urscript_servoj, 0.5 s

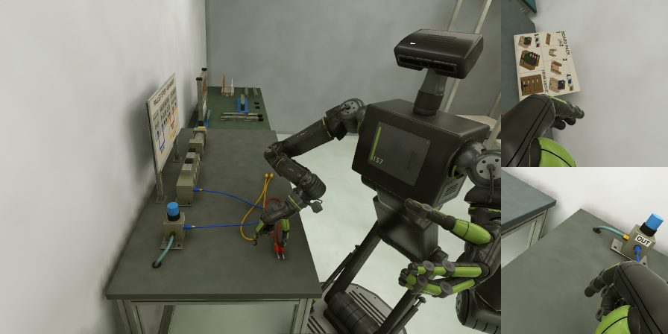R joints 43 36 -71 124 5 -96 100, 452 -109 892, 24 15 -96, 89 -43 16, 50, tips 15 3 124, 15 91 125, 6 44 74, -10 40 66, -21 39 60. L joints 30 24 21 131 46 -78 103, 500 278 1260, 64 -76 13, -76 -60 25, 96, tips 15 12 123, 21 -106 124, 4 -106 125, -13 -107 122, -28 -104 102. Torso joints 453. Base. Camera 874 415 1540, -47 -73 -49, -85 52 4
servoj([0.7561, 0.6234, -1.2432, 2.1577, 0.0830, -1.6739, 1.7501]) # right
rq_move(123) # right
set_thumb([0.015, 0.003, 0.124]) # right
set_index([0.015, 0.091, 0.125]) # right
set_middle([0.006, 0.044, 0.074]) # right
set_ring([-0.010, 0.040, 0.066]) # right
set_little([-0.021, 0.039, 0.060]) # right
servoj([0.5161, 0.4188, 0.3641, 2.2854, 0.7991, -1.3527, 1.8010]) # left
rq_move(0) # left
set_thumb([0.015, 0.012, 0.123]) # left
set_index([0.021, -0.106, 0.124]) # left
set_middle([0.004, -0.106, 0.125]) # left
set_ring([-0.013, -0.107, 0.122]) # left
set_little([-0.028, -0.104, 0.102]) # left
set_torso([0.453])
set_base([0.000, 0.000, 0.0000])

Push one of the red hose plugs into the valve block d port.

servoj([0.7118, 0.6509, -1.2853, 2.1356, 0.0274, -1.6184, 1.7864]) # right
set_thumb([0.015, 0.002, 0.124]) # right
servoj([0.5158, 0.4195, 0.3653, 2.2853, 0.8007, -1.3527, 1.8006]) # left
set_base([0.000, 0.000, -0.0002])
